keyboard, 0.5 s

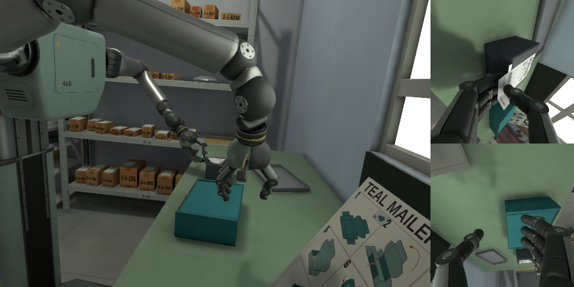R 89 243 578, 6 93 36, -98 0 18, 66, tips 0 -43 145, 23 41 146, 0 41 147, -23 41 146. L -31 338 1142, 66 62 -42, 66 -75 -8, 0, tips 0 11 144, 23 -5 145, 0 -7 146, -23 -9 147. Base. Camera 1218, 2 23 97, 100 -7 0

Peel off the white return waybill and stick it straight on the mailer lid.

L> d11 r50 s1
